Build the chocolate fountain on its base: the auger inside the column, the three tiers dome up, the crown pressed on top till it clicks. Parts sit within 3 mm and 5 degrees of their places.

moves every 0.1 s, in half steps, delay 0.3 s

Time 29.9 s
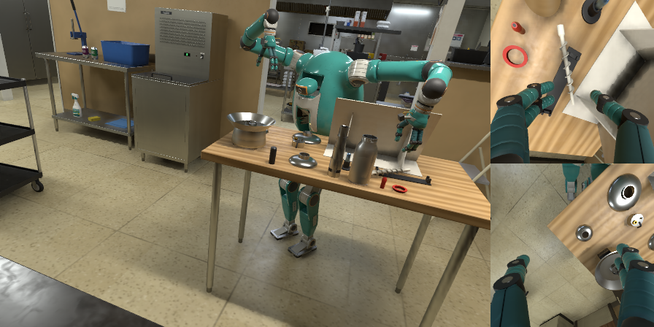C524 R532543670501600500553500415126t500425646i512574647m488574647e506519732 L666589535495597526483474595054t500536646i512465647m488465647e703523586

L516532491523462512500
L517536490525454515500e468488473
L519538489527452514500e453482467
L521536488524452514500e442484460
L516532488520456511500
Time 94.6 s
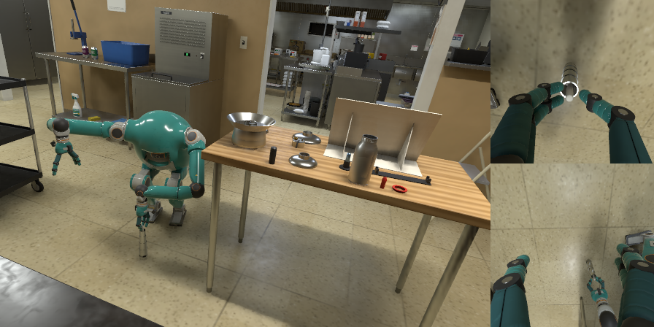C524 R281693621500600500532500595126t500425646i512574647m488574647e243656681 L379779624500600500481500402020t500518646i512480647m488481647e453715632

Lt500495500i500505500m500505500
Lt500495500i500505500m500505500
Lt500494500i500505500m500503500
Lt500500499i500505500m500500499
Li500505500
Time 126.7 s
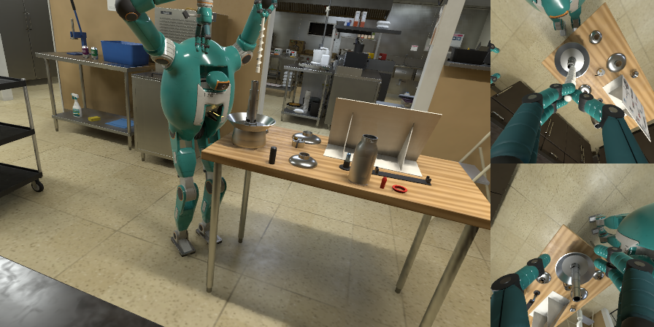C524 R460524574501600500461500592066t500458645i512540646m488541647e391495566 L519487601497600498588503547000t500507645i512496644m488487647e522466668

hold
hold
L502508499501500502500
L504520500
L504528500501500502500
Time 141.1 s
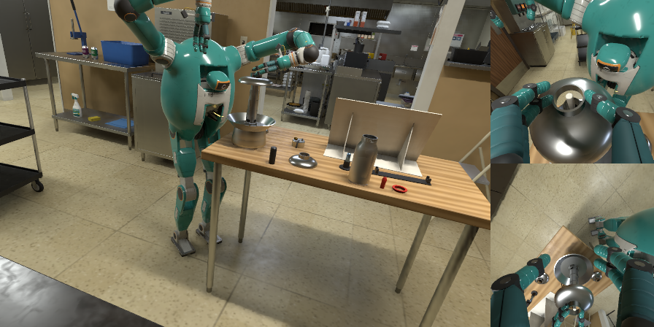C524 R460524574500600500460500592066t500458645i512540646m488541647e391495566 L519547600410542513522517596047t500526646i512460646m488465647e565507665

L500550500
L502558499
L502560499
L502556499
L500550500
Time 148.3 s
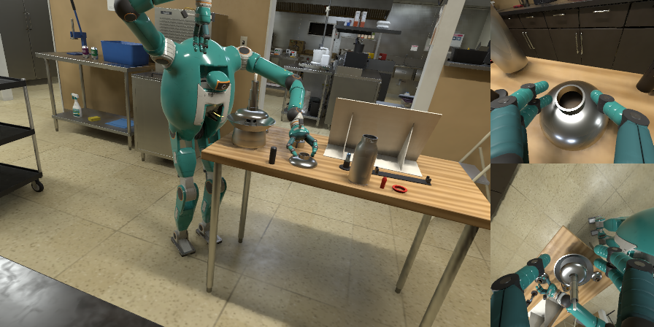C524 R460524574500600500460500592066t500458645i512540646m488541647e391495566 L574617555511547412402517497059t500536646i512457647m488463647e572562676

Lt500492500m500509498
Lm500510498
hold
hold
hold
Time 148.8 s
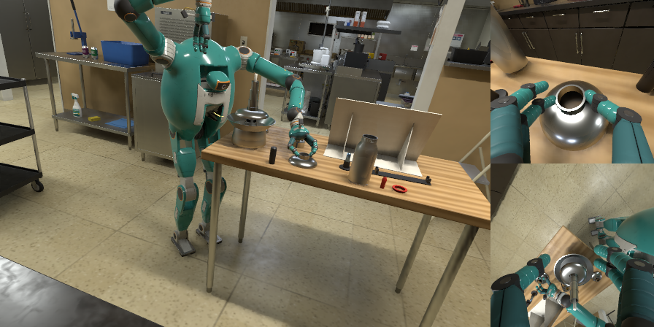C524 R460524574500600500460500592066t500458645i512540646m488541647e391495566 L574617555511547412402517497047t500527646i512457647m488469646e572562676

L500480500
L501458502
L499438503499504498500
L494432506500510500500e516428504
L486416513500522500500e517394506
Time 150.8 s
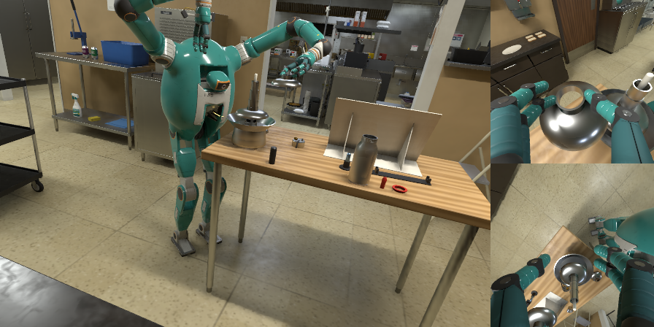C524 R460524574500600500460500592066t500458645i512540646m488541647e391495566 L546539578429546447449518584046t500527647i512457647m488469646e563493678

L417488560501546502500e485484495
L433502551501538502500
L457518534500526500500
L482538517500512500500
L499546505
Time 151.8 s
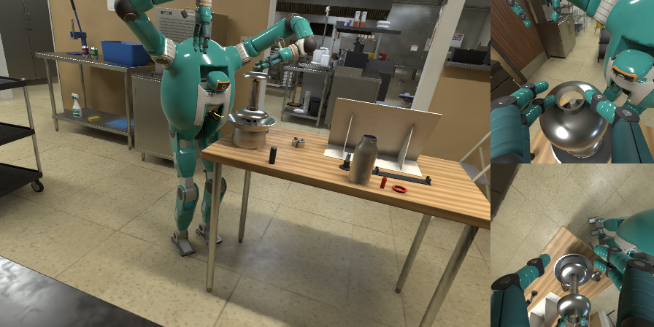C524 R460524574500600500460500592066t500458645i512540646m488541647e391495566 L519540600412546489497518598046t500527647i512457647m488469646e560489677

L499502498
L495512499
L490522499
L493530500
L497534499
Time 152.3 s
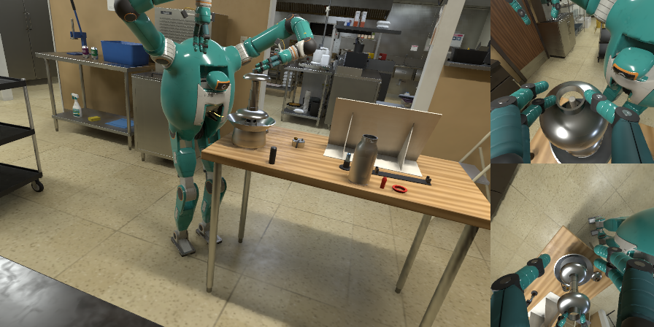C524 R460524574500600500460500592066t500458645i512540646m488541647e391495566 L519541600412546489497518598046t500527647i512457647m488469646e561490677

L500534500
L500532500
L500534500
L500536500
L500538500
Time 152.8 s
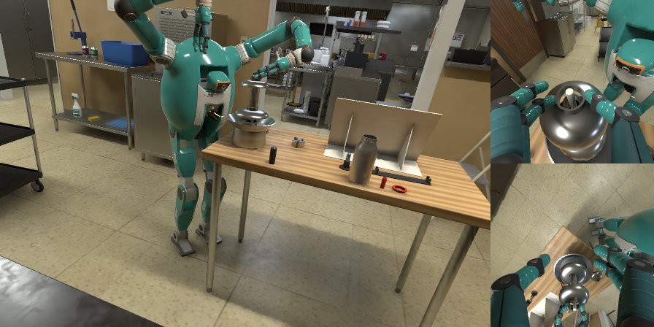C524 R460524574500600500460500592066t500458645i512540646m488541647e391495566 L518549599412546489497518598046t500527647i512457647m488469646e562493675

L500538500
L500540500e501514486
L500542500
L502540499
L502538499
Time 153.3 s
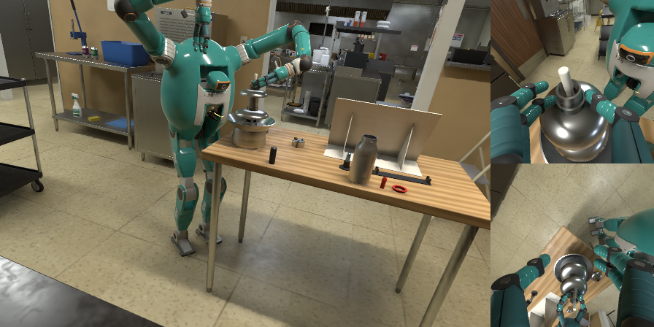C524 R460524574500600500460500592066t500458645i512540646m488541647e391495566 L518559600412546489497518598046t500527647i512457647m488470646e564497673

L500530500
L500522500
L500512500
hold
hold
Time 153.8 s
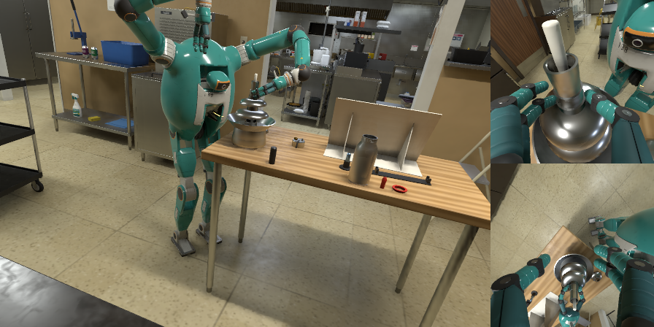C524 R460524574500600500460500592066t500458645i512540646m488541647e391495566 L518569600412546489497518598046t500527647i512457647m488470646e565502670

hold
Lt500497499m500505499
Lt500499500m500501500
L500504500t500502500i500498500m500498500
Lt500503500i500497500m500497500
Lt500504500i500495500m500496500
Lt500511499i500492500m500492500
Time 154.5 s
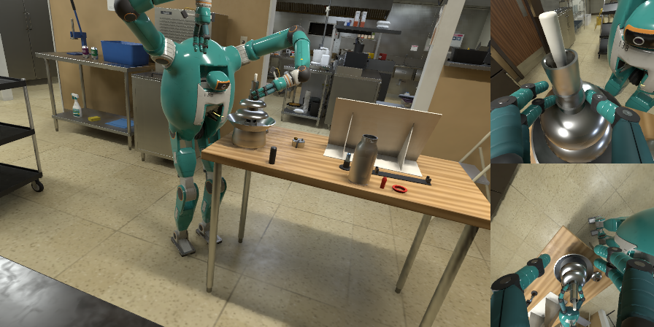C524 R460525574500600500460500592066t500458645i512540646m488541647e391495566 L518570600412546489497518598047t500527647i512457647m488469646e565503670

Lt500513499
Lt500510499i500498500
Lt500504499i500503500
Li500506500m500499501
Li500507500
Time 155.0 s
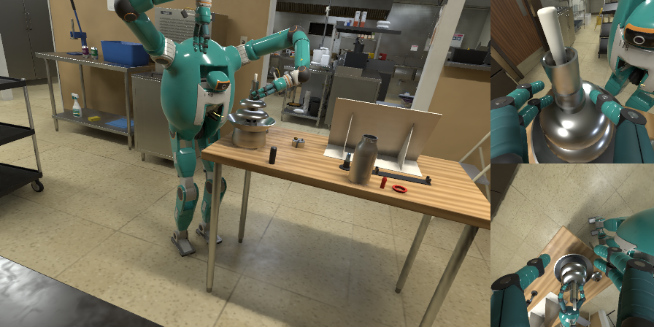C524 R460524574500600500460500592066t500458645i512540646m488541647e391495566 L518570600412546489497518598065t500538646i512449647m488462646e565503670

Li500507500
Li500506500
hold
hold
hold
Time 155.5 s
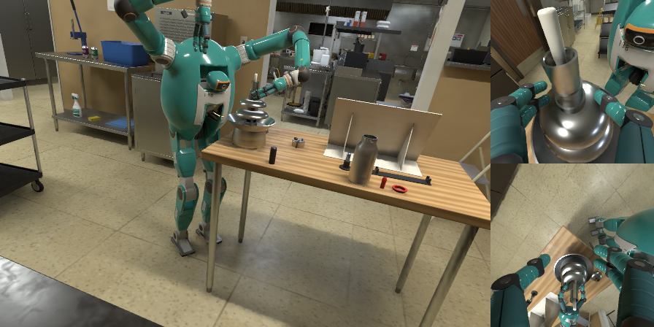C524 R460524574500600500460500592066t500458645i512540646m488541647e391495566 L518570600412546489497518598066t500542646i512457647m488459647e565503670

L510494501
L525484504
L541474504
L552468506500502500500e510504517
L555468514e517508525
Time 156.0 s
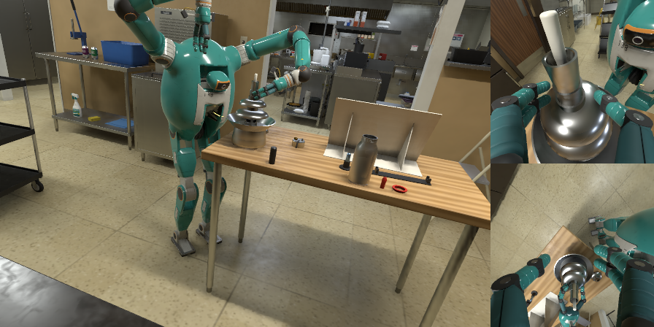C524 R460524574500600500460500592066t500458645i512540646m488541647e391495566 L519569600412546489497518598065t500542645i512459647m488459647e565503670

L554472524
L543482546
L530496580499500498500
L520516606e526500600
L518526617e528514611
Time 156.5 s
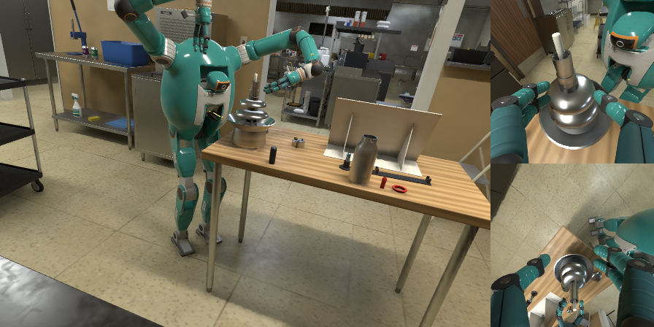C524 R460525574500600500460500592066t500458645i512540646m488541647e391495566 L533562604412546489497518598065t500542645i512459647m488459647e568503676

L518540617499502498500e523526611
L515558612501502497500e518534598
L514572599e513542582
L510592584e512546556
L507600568499502498500e511550535
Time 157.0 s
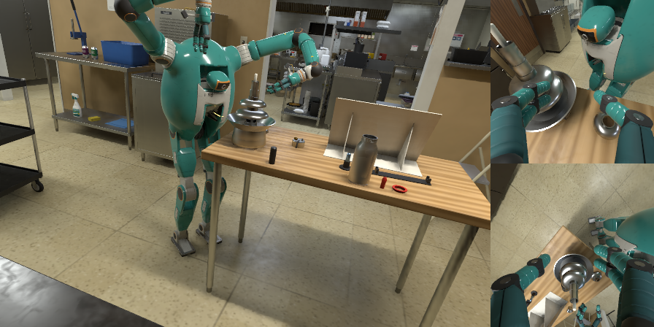C524 R460525574500600500460500592066t500458645i512540646m488541647e391495566 L539568633413548488498519598065t500542645i512459647m488459647e575505702

L502602555
R502502499500500500500 L495600540501500497500
L485588522
L480570509
L482552501
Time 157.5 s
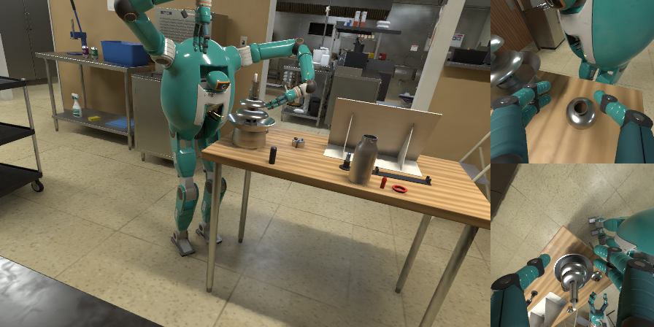C524 R460524574500600500460500592066t500458645i512540646m488541647e391495566 L540594653413549489498519598065t500542645i512459647m488459647e578517716

L490532499
L496514500
hold
L500500500
hold
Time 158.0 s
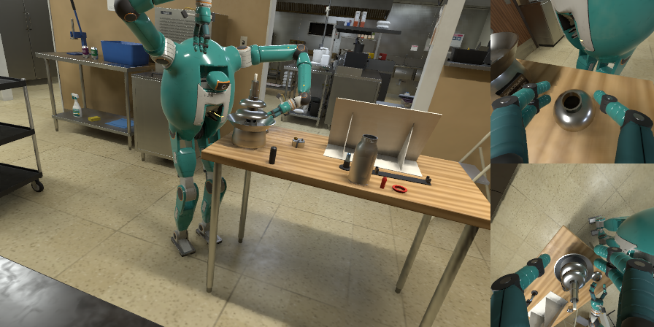C524 R460524574500600500460500592066t500458645i512540646m488541647e391495566 L536608655414549489498519598065t500542645i512459647m488459647e580524712

L498508497
L493524492
L490534492501502497500
L490536494
L492526498
L496512500
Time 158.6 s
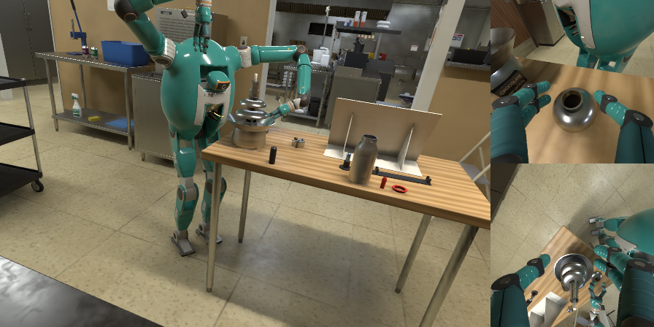C524 R460524574500600500460500592066t500458645i512540646m488541647e391495566 L535613654414550490499519598065t500542645i512459647m488459647e581527709

hold
hold
L500500500t500491500m500507500
Lt500495501m500504501
Lt500491500m500508499
Lt500491500m500508499
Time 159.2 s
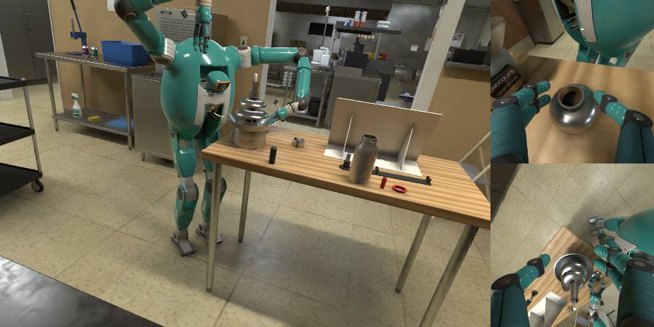C524 R460524574500600500460500592066t500458645i512540646m488541647e391495566 L534616654414550490500519598065t500542645i512459647m488459647e581529707

Lt500491499m500508499
Lt500491499m500508498
Lt500492499m500508498
Lt500493500m500508498
Lt500494500m500508498
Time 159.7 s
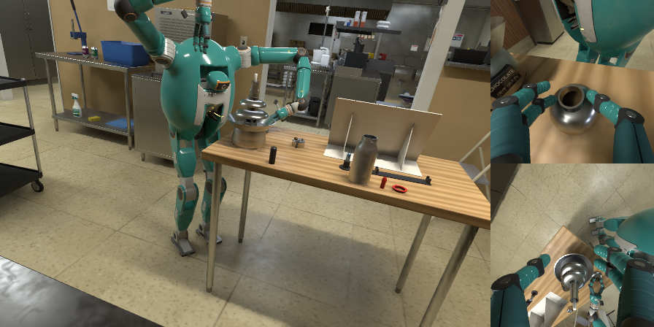C524 R460524574500600500460500592066t500458645i512540646m488541647e391495566 L534616654414550490500519598046t500528645i512459647m488471646e581529707

hold
hold
hold
L500480500
L500458500
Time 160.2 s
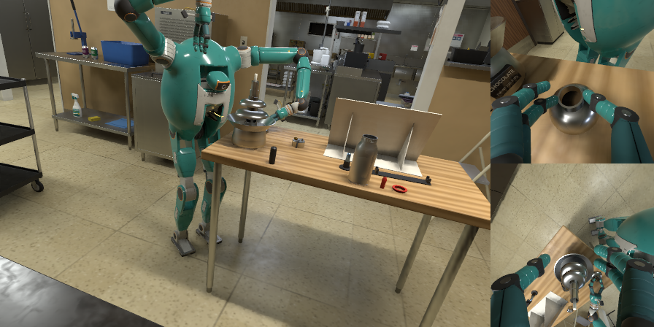C524 R460524574500600500460500592066t500458645i512540646m488541647e391495566 L534616654414550490500519598041t500525646i512459647m488472645e581529707

L498440497500498500500
L496430493
L494414485499496503500
L493400476499494503500
L490390471500492500500e482450529
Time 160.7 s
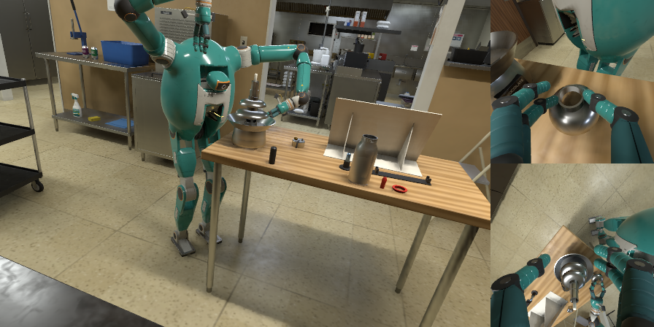C524 R460524574500600500460500592066t500458645i512540646m488541647e391495566 L534607653414551489499519598042t500525646i512459647m488473645e580524711

L489382469500492500500e481454527
L488380468501492502500
L490380467499492503500
L489380465498492501500
L487382461500492500500
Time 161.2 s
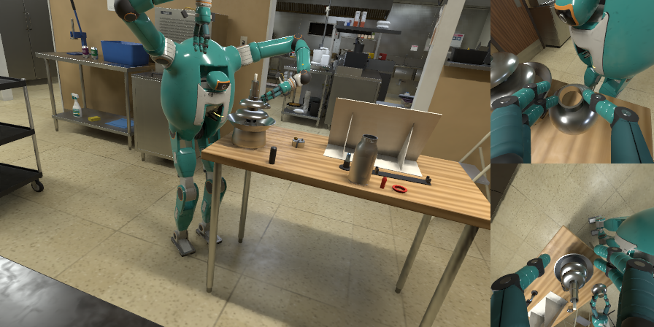C524 R460524574500600500460500592066t500458645i512540646m488541647e391495566 L531575645415551483492519598042t500525646i512459647m488473645e575510721

L483392447501490502500
L478402431499490503500
L475412417498490501500e492458442
L472422408500490500500e488456428
L469440400500490500500e485458419
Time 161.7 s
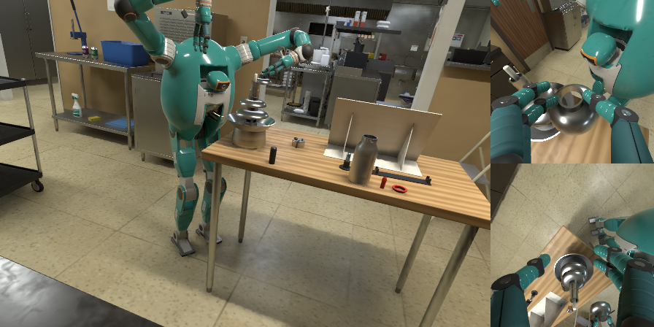C524 R460524574500600500460500592066t500458645i512540646m488541647e391495566 L528547634417551477484519597042t500525646i512459647m488473645e572504722

L468456398498490501500e477458414
L473482409498492501500e473462418
L481502428498494501500e478476434
L492526458
L500542484500496500500
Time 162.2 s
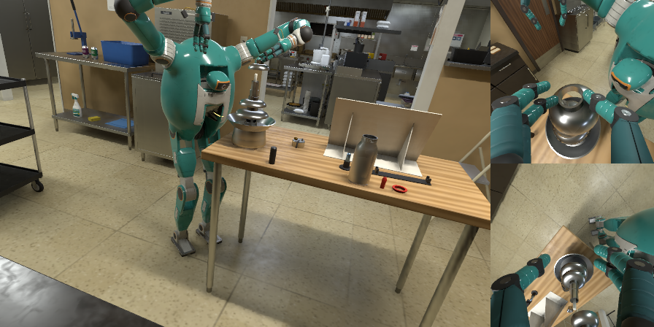C524 R460524574500600500460500592066t500458645i512540646m488541647e391495566 L520530608419550470476519595042t500525646i512459647m488473645e569493702

L503546498
L504538502
L501522502
hold
hold
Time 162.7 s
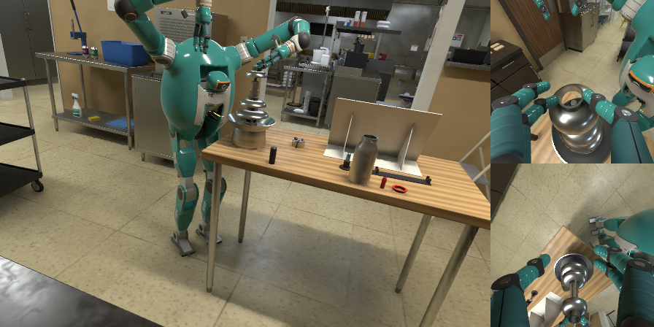C524 R460524574500600500460500592066t500458645i512540646m488541647e391495566 L519539600420550468474519595042t500525646i512459647m488473645e567492692

hold
L500516500
L497530499
L497538499
L500536500
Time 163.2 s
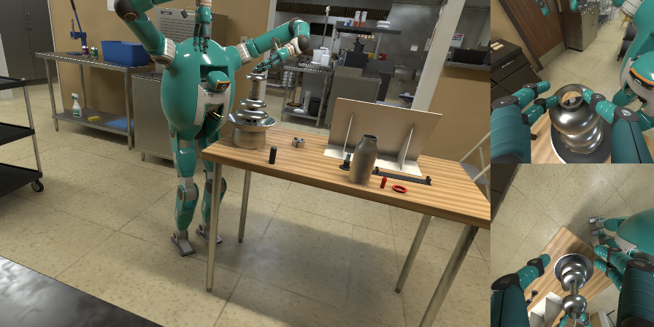C524 R460524574500600500460500592066t500458645i512540646m488541647e391495566 L519542600420550468474519595042t500525646i512459647m488473645e568493691

L501536502
L501532502
L500534500
L500536500
L500534500
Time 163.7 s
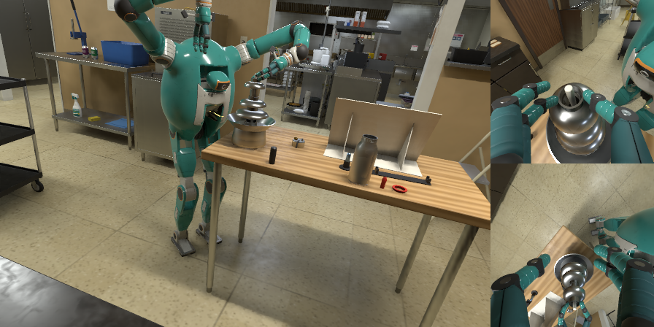C524 R460524574500600500460500592066t500458645i512540646m488541647e391495566 L518551600420550468474519595042t500525646i512459647m488473645e569496690

L500526500
L500514500
hold
hold
hold
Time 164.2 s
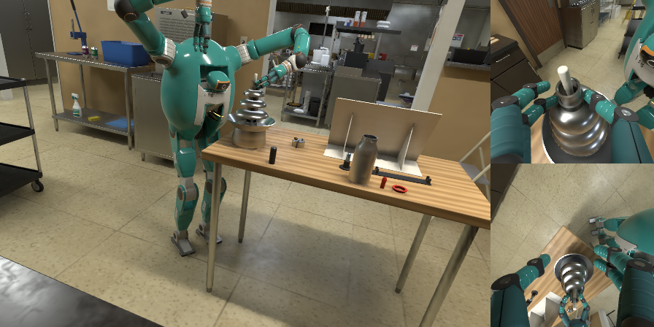C524 R460524574500600500460500592066t500458645i512540646m488541647e391495566 L518559600420550468474519595041t500525646i512459647m488473645e571500688

Lt500498499m500504499
Lt500499500m500500501
Lt500502500i500498500m500498500
L500502500t500503500i500497500m500497500
Lt500504500i500495500m500496500
Lt500511499i500492500m500492500
Lt500520499i500485500m500484501
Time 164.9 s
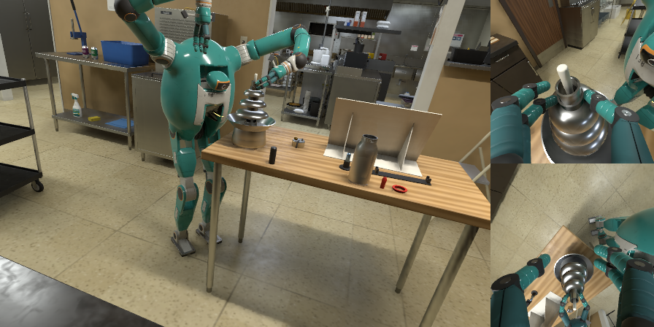C524 R460524574500600500460500592066t500458645i512540646m488541647e391495566 L518559600420550468474519595044t500526646i512459647m488471646e571501688

Lt500525499i500479500m500478501
Li500485500m500483501
Li500495500m500491500
Li500503500
Li500506500
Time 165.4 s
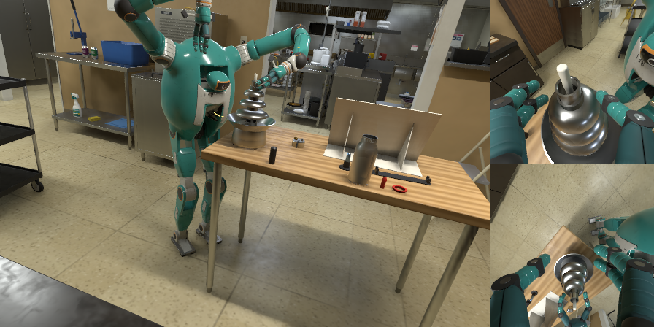C524 R460524574500600500460500592066t500458645i512540646m488541647e391495566 L518559600420550468474519595086t500549646i512440647m488452647e571501688

Li500506499
Li500506500
L509494504i500504500m500499500
L524482509i500502500
L540470516
L549464520
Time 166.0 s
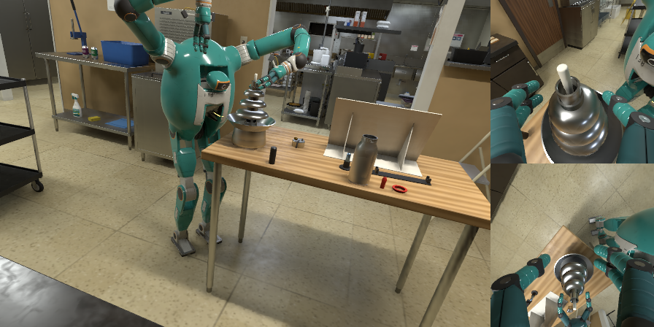C524 R460524574500600500460500592066t500458645i512540646m488541647e391495566 L518559600420550468474519595093t500555645i512444647m488447647e571501688

L557470522501506497500
L566482522500514493500
L578502522501526486500
L592526523502540476500
L603544526503552470500
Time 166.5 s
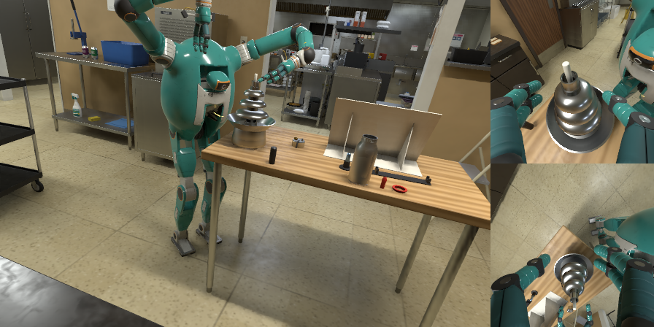C524 R460524574500600500460500592066t500458645i512540646m488541647e391495566 L529552604420551469475519595092t500555645i512446647m488446647e571499694

L608550527504558467500e486524413
L609552529503560466500
L609552529499560463500
L610552530493560465500
L611552532488560468500
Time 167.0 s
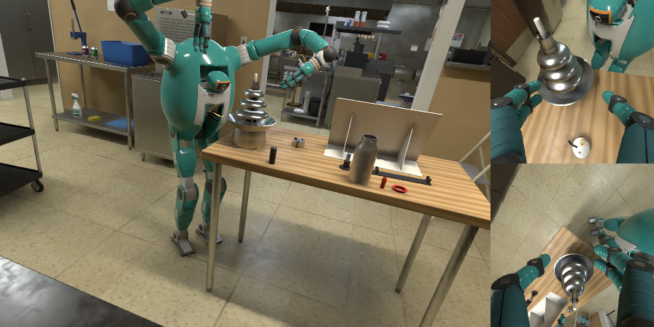C524 R460524574500600500460500592066t500458645i512540646m488541647e391495566 L558561613429570504522518596092t500555645i512446647m488446647e569505676

L611552532485560470500
L611552532483560471500
L611554532481560472500
L614554533478560474500
L614554533473562478500
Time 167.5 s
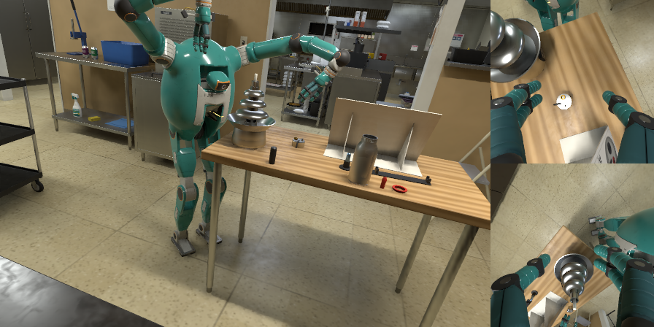C524 R460524574500600500460500592066t500458645i512540646m488541647e391495566 L585573622457587525568513572092t500555645i512446647m488446647e568512668

R500500500 L613554536469562483500
L612556534469560486500e523526542
L610558533469556486500e520538535
L591564525474548487500e517550525
L564572518481534491500
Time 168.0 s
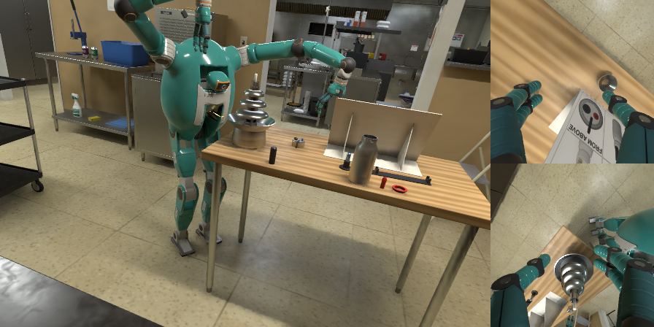C524 R460524574500600500460500592066t500458645i512540646m488541647e391495566 L616588631488598518597507523092t500555645i512446647m488446647e573518675

L535574508490520494500
L516556500
L505536497
L502518499
L500504500
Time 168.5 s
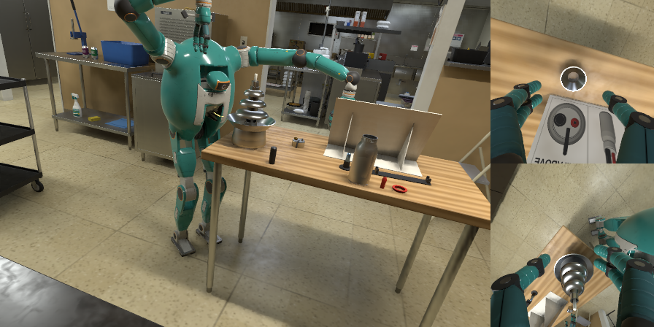C524 R460525574500600500460500592066t500458645i512540646m488541647e391495566 L637605637500600501599500486092t500555645i512446647m488446647e577531679

hold
hold
L499514503t500495500i500505500m500504500
L499526505
L497534506498500501500i500505500
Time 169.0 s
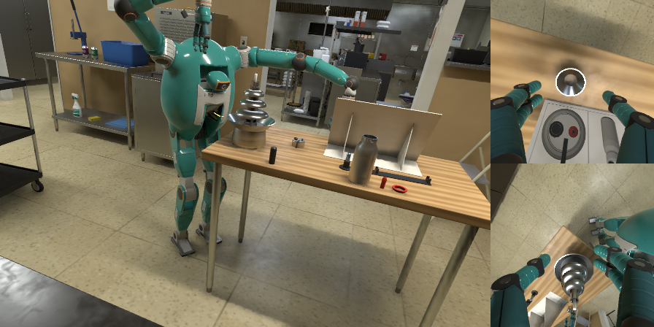C524 R460524574500600500460500592066t500458645i512540646m488541647e391495566 L637610637500600500599500485092t500555645i512446647m488446647e577535678

L499534505t500498500i500505500m500504500
L499532503t500498500i500505500m500504500
L500526500t500498500i500505500m500504500
Lt500497500i500505500m500504500
L500504500t500497500i500505500m500504500
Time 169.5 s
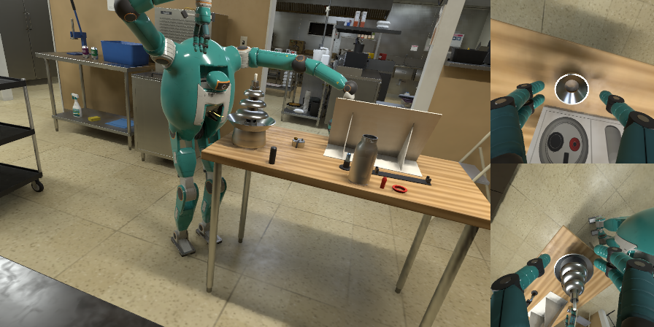C524 R460524574500600500460500592066t500458645i512540646m488541647e391495566 L637618639500600500599500485082t500550645i512452647m488451647e577539679

Lt500497500i500505500m500504500
Lt500497500i500505500m500505500
Lt500496500i500505500m500505500
Lt500496500i500505500m500505500
Lt500495500i500505500m500505500
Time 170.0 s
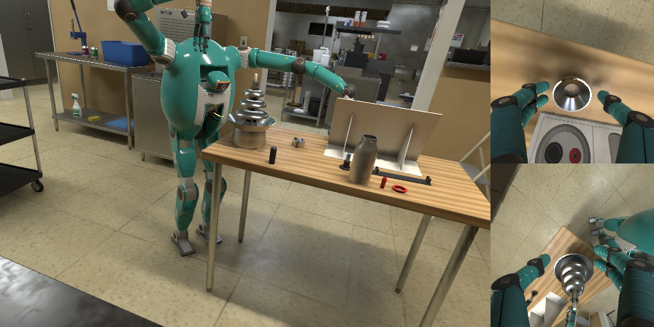C524 R460524574500600500460500592066t500458645i512540646m488541647e391495566 L637620639500600499599500485073t500547645i512459647m488456647e577540679

Lt500495500i500505500m500505500
Lt500495500i500505500m500505500
Lt500495500i500505500m500505500
Lt500495500i500505500m500505500
Lt500500501i500501500m500506500
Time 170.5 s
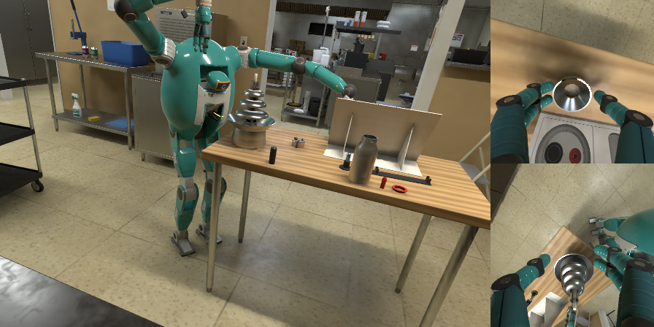C524 R460524574500600500460500592066t500458645i512540646m488541647e391495566 L637620639500600499599500485059t500541645i512466647m488463647e577540679

L500496500t500499500m500501500
L500480500t500494499i500505499m500504499
L498460501t500488497i500508498m500506498
L494442501t500485497i500511498m500510498
L485430497500498500500m500510498
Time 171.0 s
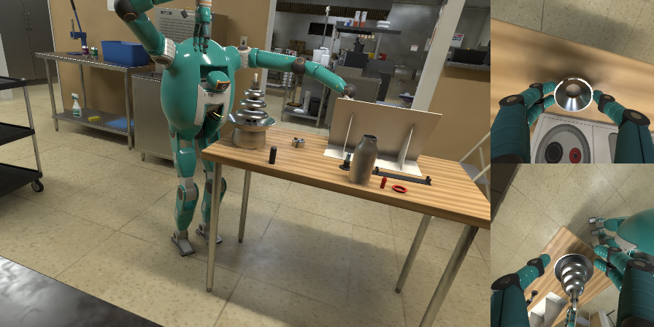C524 R460524574500600500460500592066t500458645i512540646m488541647e391495566 L637620639500600499599500485054t500539646i512468647m488468647e577540679

L469420490501496502500t500486498i500512498m500511498
L452410486501496502500
L439402483500496500500
L433398481500494500500e484418532
L433396481501494502500e481426523
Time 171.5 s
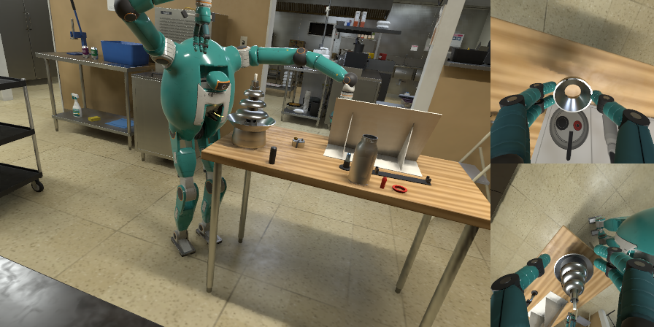C524 R460524574500600500460500592066t500458645i512540646m488541647e391495566 L633604637500600500599500486050t500536645i512469647m488468647e578526685

L432394479501494502500
L433400481501494502500
L434392478501494502500
L430398479501494502500
L420406475501494502500
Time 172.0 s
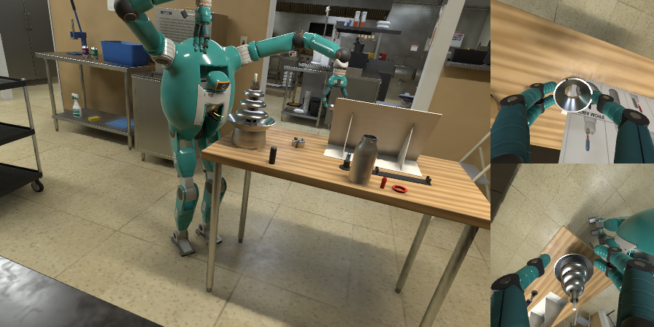C524 R460525574500600500460500592066t500458645i512540646m488541647e391495566 L616576632501600500600499491050t500536645i512469647m488468647e574506693

L408424470501494502500
L396440466501494502500e471456494
L391452464500494500500e470458488
L388456463500494500500e470462480
L388458463499494503500e468464481
